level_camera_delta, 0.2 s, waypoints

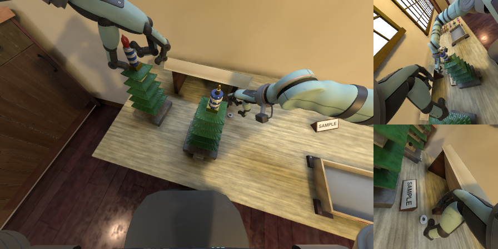R 181 393 270, -3 100 -2, -56 0 83, 20, tips 13 17 90, 14 62 91, 5 36 62. L -81 158 202, 0 100 0, -97 0 -24, 30, tips 12 -10 91, 13 -69 91, 5 -37 62. Base. Head 0 46. Camera 452, 0 89 46, 100 0 0

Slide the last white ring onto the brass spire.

R501526507500500500501t500500500i500501500m500500500 L500500500500500500499t500500500i500500500m500500500 B501500500 E502502
